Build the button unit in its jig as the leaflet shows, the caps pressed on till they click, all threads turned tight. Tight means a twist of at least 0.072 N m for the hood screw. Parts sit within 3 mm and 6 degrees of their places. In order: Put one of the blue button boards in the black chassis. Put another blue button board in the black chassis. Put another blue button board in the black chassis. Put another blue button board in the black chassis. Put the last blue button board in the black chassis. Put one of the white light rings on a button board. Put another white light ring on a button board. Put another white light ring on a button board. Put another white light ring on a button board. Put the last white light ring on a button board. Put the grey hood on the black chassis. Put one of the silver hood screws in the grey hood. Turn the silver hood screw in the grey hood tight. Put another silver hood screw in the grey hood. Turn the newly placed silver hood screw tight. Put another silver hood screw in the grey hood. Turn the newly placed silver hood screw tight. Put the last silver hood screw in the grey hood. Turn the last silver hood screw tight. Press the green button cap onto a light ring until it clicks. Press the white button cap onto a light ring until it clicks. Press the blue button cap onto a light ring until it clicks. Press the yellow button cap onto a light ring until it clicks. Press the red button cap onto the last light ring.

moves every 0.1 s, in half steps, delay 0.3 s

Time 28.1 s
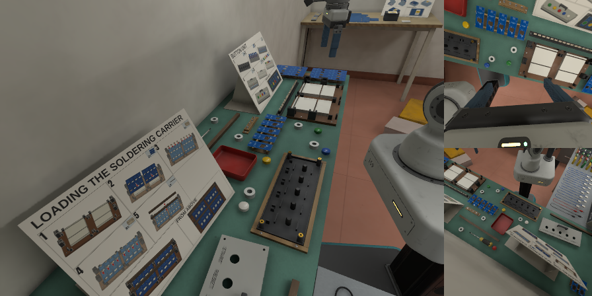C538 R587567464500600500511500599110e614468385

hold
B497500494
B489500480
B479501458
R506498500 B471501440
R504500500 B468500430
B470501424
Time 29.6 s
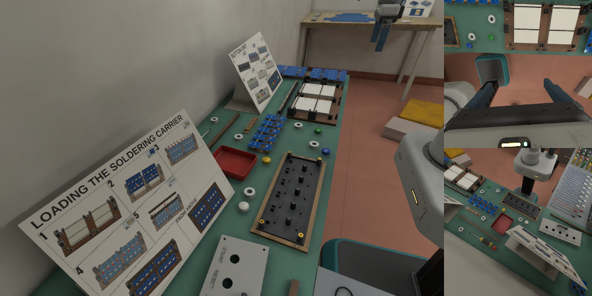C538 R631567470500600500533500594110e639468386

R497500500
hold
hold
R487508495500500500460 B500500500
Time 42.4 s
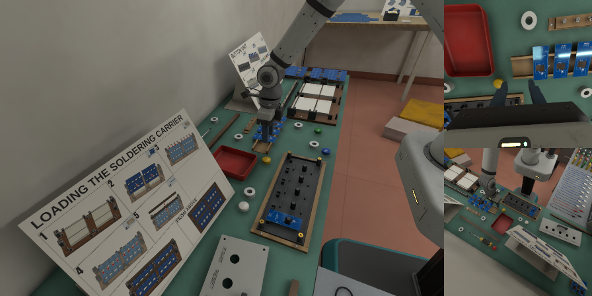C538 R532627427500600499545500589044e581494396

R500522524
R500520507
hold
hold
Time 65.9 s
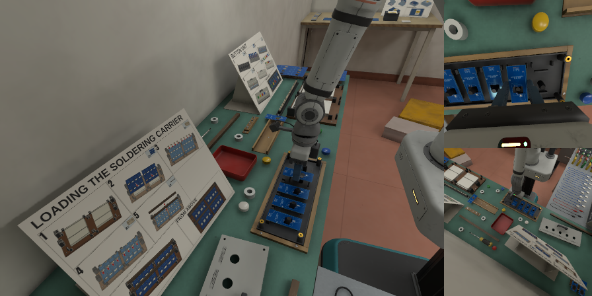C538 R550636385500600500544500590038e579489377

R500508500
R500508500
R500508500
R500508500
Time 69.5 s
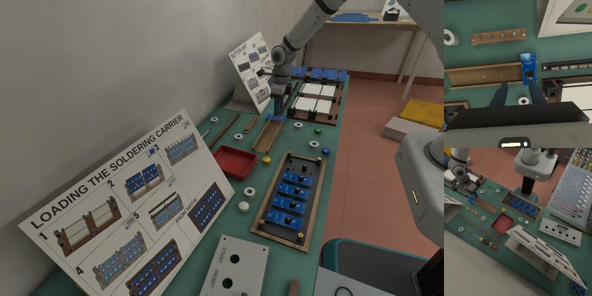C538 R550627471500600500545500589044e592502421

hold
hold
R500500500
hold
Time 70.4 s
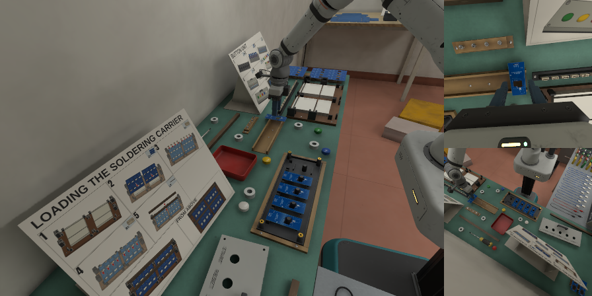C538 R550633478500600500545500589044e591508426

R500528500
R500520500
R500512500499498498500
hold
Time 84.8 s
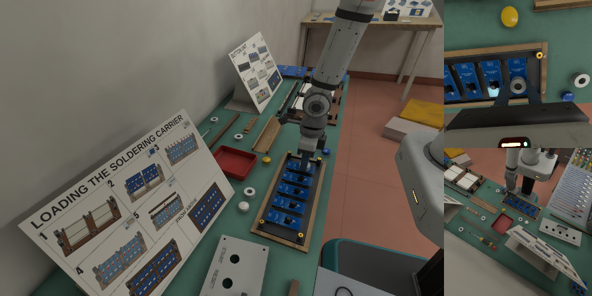C538 R559637396500600500544500590033e583489385

hold
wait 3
R500486500
R502470503500500500503
R511456519
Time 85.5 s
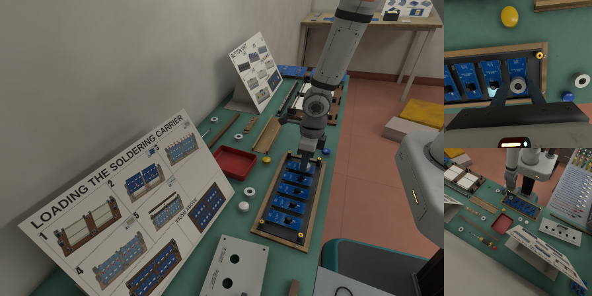C538 R559637396500600500544500590043e582489385

R522452538
R533468560
R540488577
R544500587
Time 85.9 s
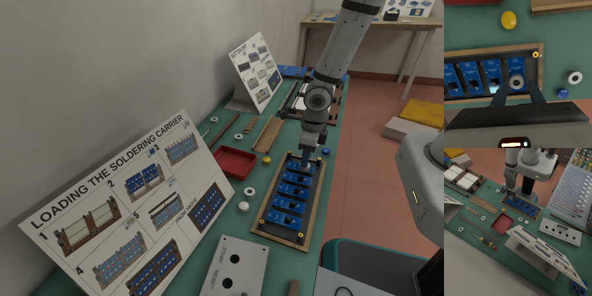C538 R560631397500600500544500590043e588485385

R544500584500500500500
R541500576
R534504566
R523516547
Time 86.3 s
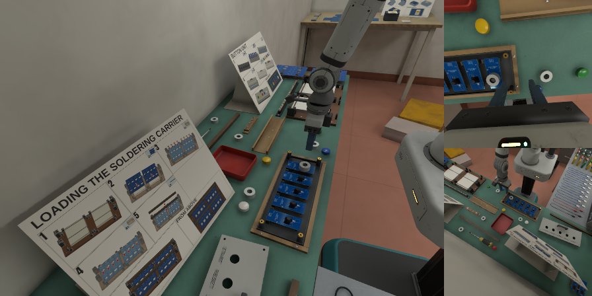C538 R568627413500600500544500590046e597482393

R514526527
R506524513
R501518504
hold
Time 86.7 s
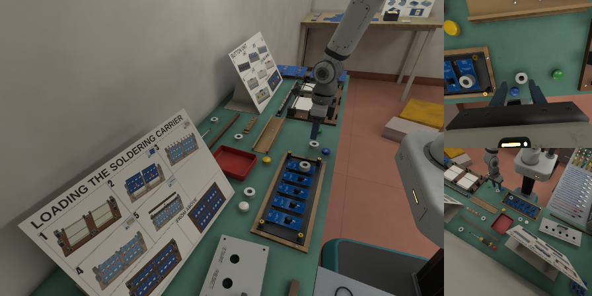C538 R575629427500600500544501590046e601484402

R500502500
hold
hold
hold
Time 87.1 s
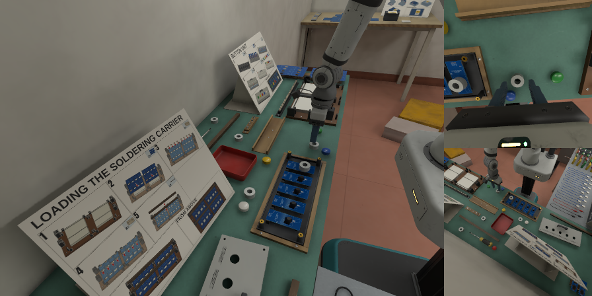C538 R576633428500600500544500590046e599487405

R502512499
R504524495
R504532495
R502530496
R502524499
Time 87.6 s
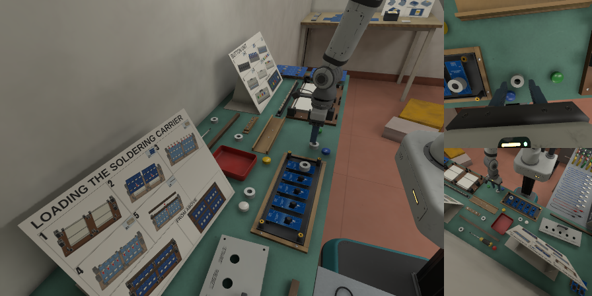C538 R576634428500600500544500590046e598487406

R500516500
R500508500
hold
hold
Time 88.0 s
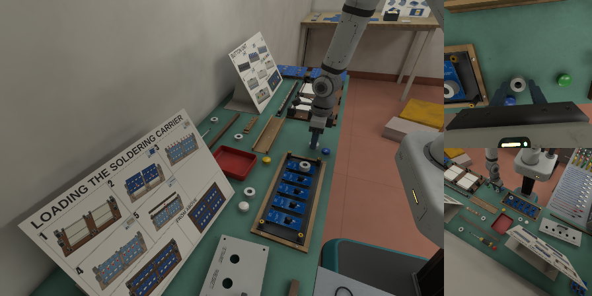C538 R577640428500600500544500590046e595491409

R500500500500500500480
hold
hold
hold
hold
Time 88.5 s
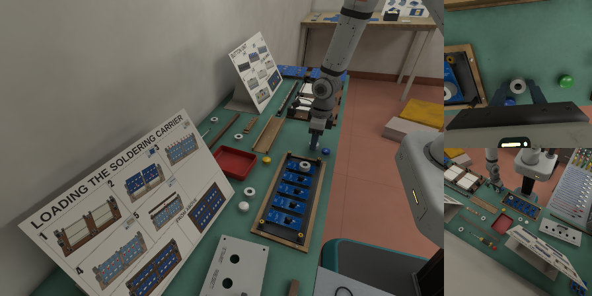C538 R577641428500600500544500590046e594492410

hold
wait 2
R500482500500500500504
R499462496
R492442481
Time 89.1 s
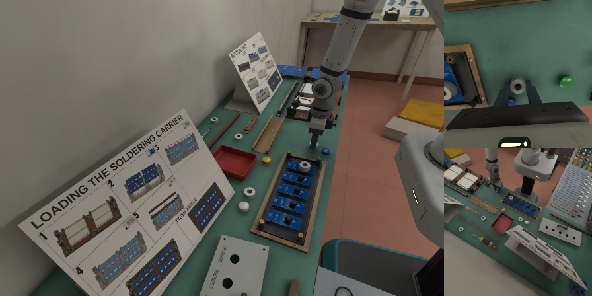C538 R577641428500600500544500590032e594492410

R482432464
R466448438
R457474418
R450492408
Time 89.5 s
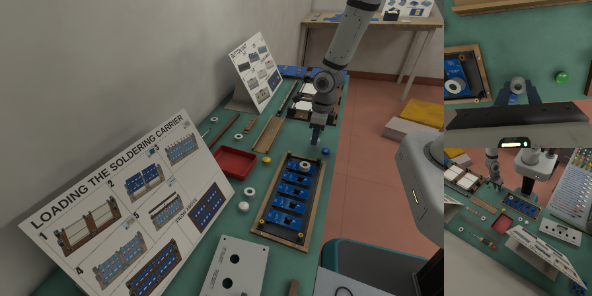C538 R576634426500600500544500590032e598487404

R449498406
R450500405
R452500407
R455502415
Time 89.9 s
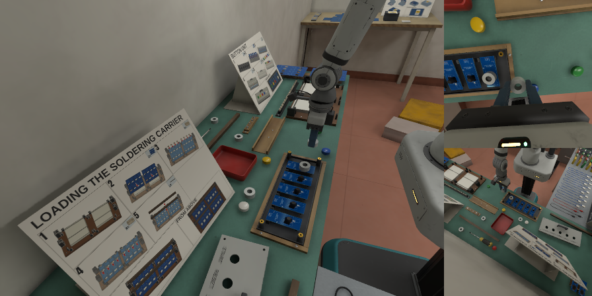C538 R567626410500600501544499590033e596481390

R459504428
R473518451
R486532473
R493532490
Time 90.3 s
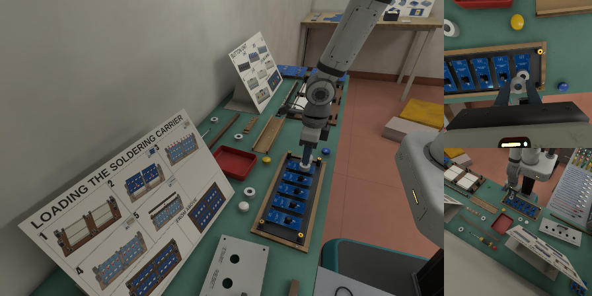C538 R557626390500600501544499590033e590481378

R498522497
R500510500
R500504500
hold
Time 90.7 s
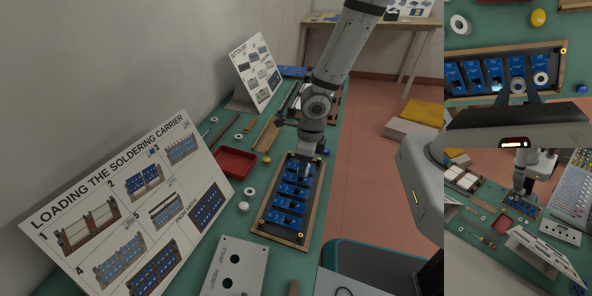C538 R553631383500600500544500590033e584485375

hold
hold
R501500502
R500504503
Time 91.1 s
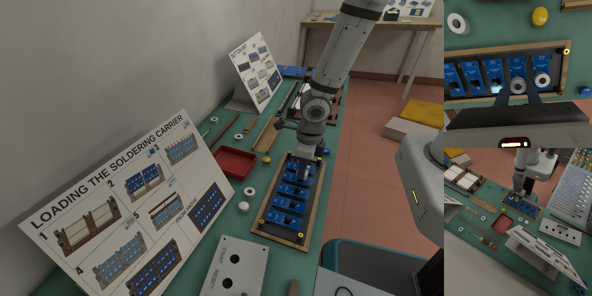C538 R553633383500600500544500590033e582486375

R500506503
R501508502
R502510499
R502510499
R500510500
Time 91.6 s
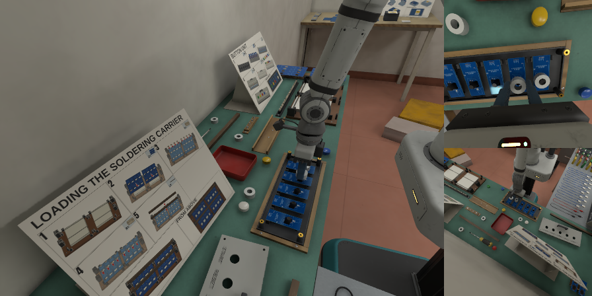C538 R553634383500600500544500590033e582487376

R500510500
R500508500
R500506500
R500502500500500500510
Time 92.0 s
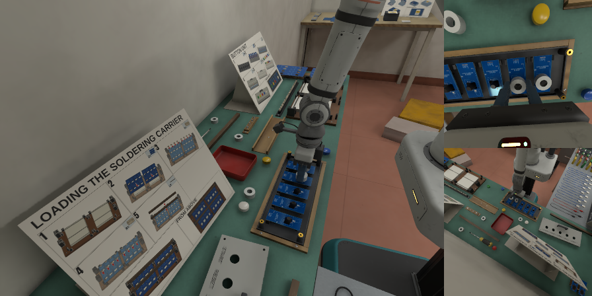C538 R553636383500600500544500590033e580488376

hold
hold
hold
hold
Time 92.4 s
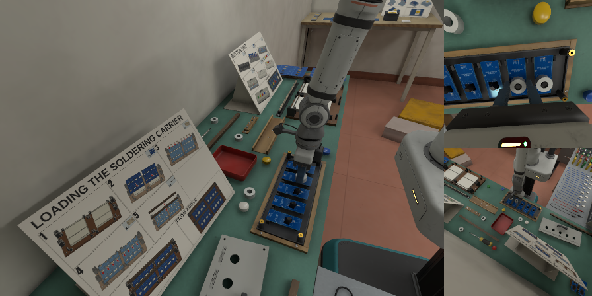C538 R553637383500600500544500590039e579489377

hold
R500484500
R498466504500500500503
R486454522501500502500
R469452543502502503500
R454468567501502504500
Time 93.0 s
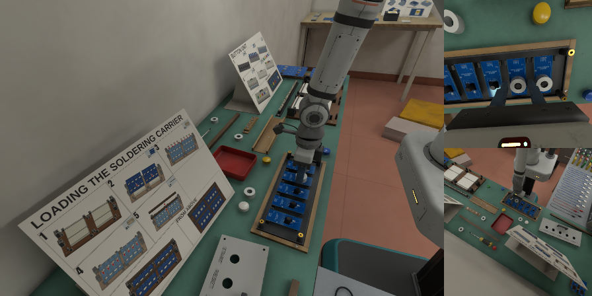C538 R553636383500600500544500590043e580488376

R444488581502502506500
R439500587503502505500
R438500585503502505500
R439500587505502507500
